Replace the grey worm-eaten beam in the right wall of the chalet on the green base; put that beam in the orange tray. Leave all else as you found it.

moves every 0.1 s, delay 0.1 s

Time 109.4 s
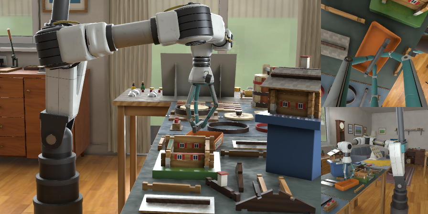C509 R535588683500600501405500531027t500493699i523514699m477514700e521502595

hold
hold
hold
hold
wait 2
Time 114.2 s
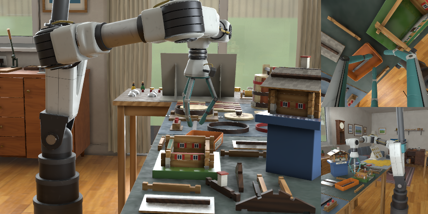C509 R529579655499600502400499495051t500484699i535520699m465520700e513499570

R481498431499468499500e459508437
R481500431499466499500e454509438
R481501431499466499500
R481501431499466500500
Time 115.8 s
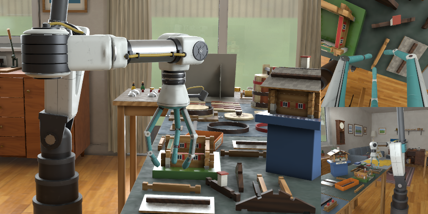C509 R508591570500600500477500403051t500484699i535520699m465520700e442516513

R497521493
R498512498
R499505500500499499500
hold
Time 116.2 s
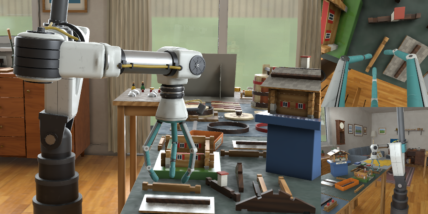C509 R508598567500600500483500402051t500484699i535520699m465520700e438517513

hold
hold
R501500501
R502501500499499500500
R502508500
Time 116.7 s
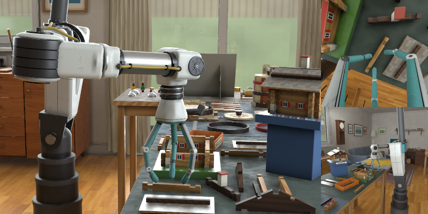C509 R508598567500600500483500401051t500484699i535520699m465520700e438518512

R501514500
R500515501
R499513501
hold
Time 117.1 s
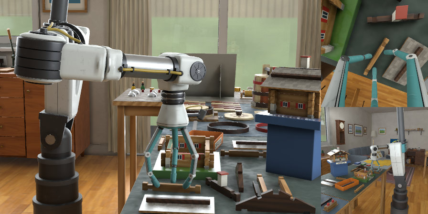C509 R508602567500600499484499401051t500484699i535520699m465520700e439518513

hold
hold
R499499501
hold
R499499501
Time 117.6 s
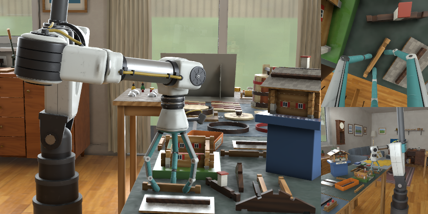C509 R508604567500600499484499401051t500484699i535520699m465520700e440518513

Rt500509501i488493501m512493500
hold
Rt500507500i491495500
hold
Rt500504498i496498499m503497499
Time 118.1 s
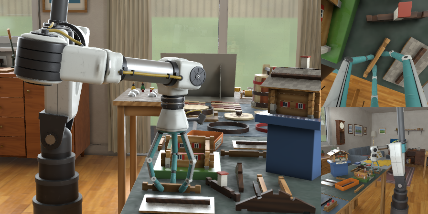C509 R508604567500600499484499401031t500492700i525514700m476515700e439518513

Rt500505498i496497499m504496499
Rt500506497i495495498
Rt500507497i496494498m504495498
Rt500508497i497493498
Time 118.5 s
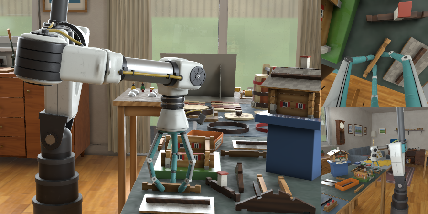C509 R508604567500600499484499401028t500493699i522514699m477514700e439518513

Rt500508498i498493499m503494498
hold
hold
hold
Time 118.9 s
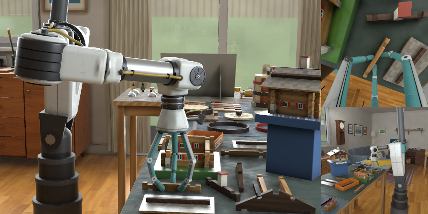C509 R508604567500600499484499401027t500493700i522513699m478513699e439518513

R499493501
R500485502
R501473506500499500500
R503462513
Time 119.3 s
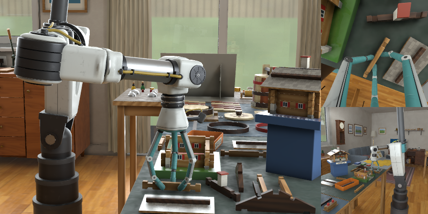C509 R508603567500600499484499401027t500492700i522513699m478513699e439518513

R507457525500498500500
R512456537500498500500e533485505
R516462549500497501500
R519469556500497501500
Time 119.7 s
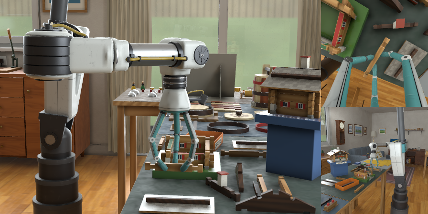C509 R511589575500600500486500401027t500492700i522513699m478513699e449514515

R519476559500497501500
R519481558500497500500
R516489552e549489522
R513497543e540492521
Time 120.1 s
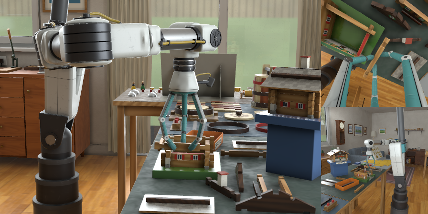C509 R517582591499600499489499401027t500492700i522513699m478513699e465510520

R509504530501499500500e524497512
R505507517e513501508
R501506508
hold
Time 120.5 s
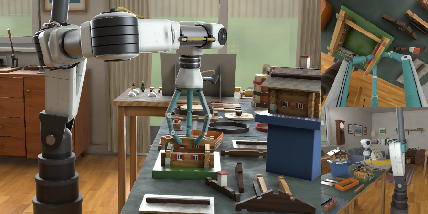C509 R520582602499600499491499400027t500492700i522513699m478513699e476508526

R499501502
hold
hold
hold
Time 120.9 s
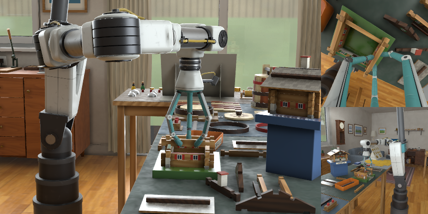C509 R520583603499600500491500400027t500492700i522513699m478513699e477508526

R498500501500500499500
R498502500501501497500
R498504500
R498506500501501497500
R499506501
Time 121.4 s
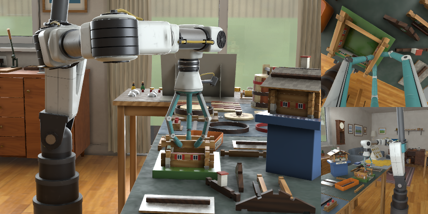C509 R520584602501600501490501401027t500492700i522513699m478513699e475509525

R499507502
R499506501
R499506501
R499505501
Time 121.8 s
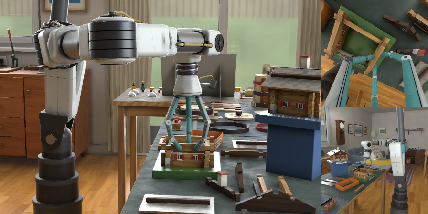C509 R520587603503600501490502401027t500492700i522513699m478513699e475510525

hold
hold
hold
hold
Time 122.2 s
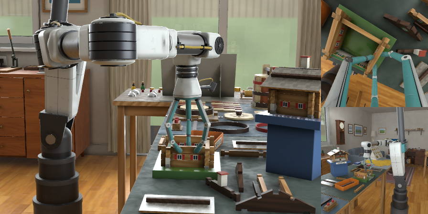C509 R520588602503600501490502401027t500492700i522513699m478513699e475510525

Rt500487500i517510500m483510500
Rt500490498
Rt500491497i517510499m483510499
Rt500497500i504503500m495503500
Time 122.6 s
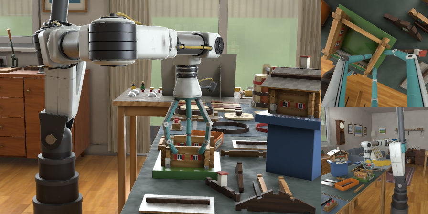C509 R520588603503600501490502401056t500483698i537521699m463522699e475510525

Rt500501502i497499501m502498501
Rt500502502i495497501m505497501
Rt500503501m504497501
Ri498499500
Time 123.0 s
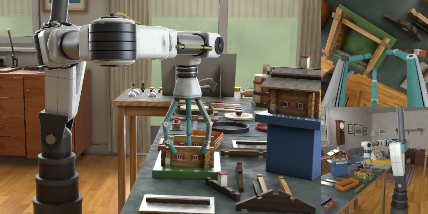C509 R520588603503600501490502401054t500483699i536521700m464521699e475510525

Rt500501500m501499500
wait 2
R499491501
R500483500500501500500
R505474497500504500500
R511471493500508500500
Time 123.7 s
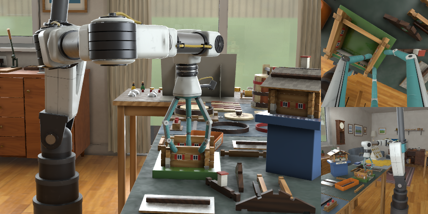C509 R520586602503600501489502401051t500485700i535520700m465520699e474509525

R524477485500515501500
R535486477500522501500e500496500
R544497471500528501500e502498501
R547505468500533501500
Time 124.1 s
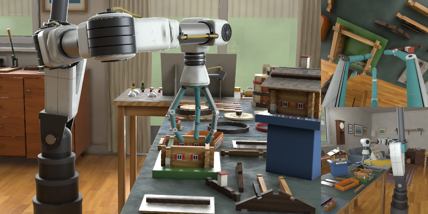C509 R527579598502600501476502403051t500485700i535520700m465520699e474508525

R546510468500536500500
R544513470500538500500
R542514471499538500500
R541513472499538500500
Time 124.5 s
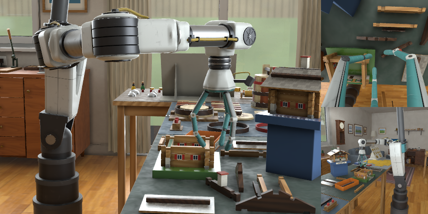C509 R542582588501600501441502419051t500485700i535520700m465520699e477508526

R540514472499538500500
R541514472499538500500
R543514471499538500500e518504512
R544515470499537500500e520505514
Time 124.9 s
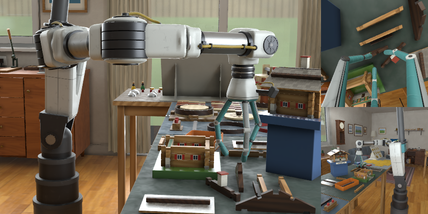C509 R556587579500600500413500451051t500485700i535520700m465520699e481510529

R546515469499536499500e523505517
R546515469499533499500
R542515472499527499500
R535515477499520499500
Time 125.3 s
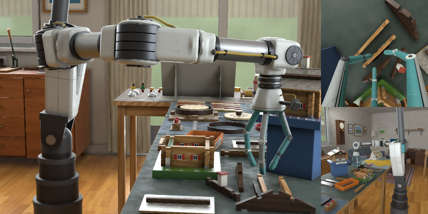C509 R571592569499600500401499490051t500485700i535520700m465520699e489511535

R524514484499513499500
R513511491
R506507496500503499500
hold
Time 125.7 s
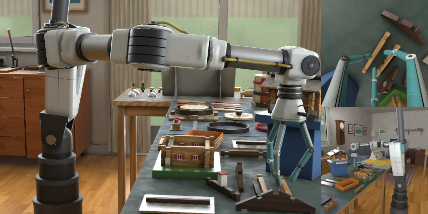C509 R580597562499600499400499508051t500485700i535520700m465520699e495514540

R500500500
hold
hold
hold
hold
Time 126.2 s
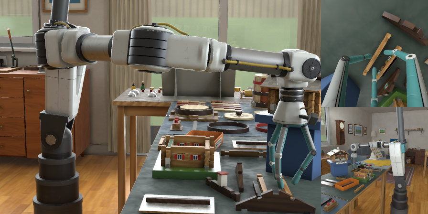C509 R581598562500600500400500509051t500485700i535520700m465520699e495515540

R499506501
R498514501
R498517501
R498514501
R499508501
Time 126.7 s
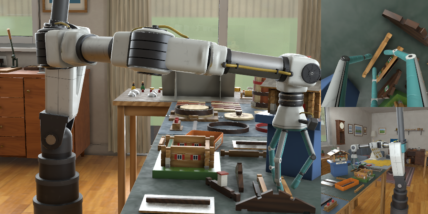C509 R581602562500600500400500509051t500485700i535520700m465520699e495516540

hold
hold
hold
hold
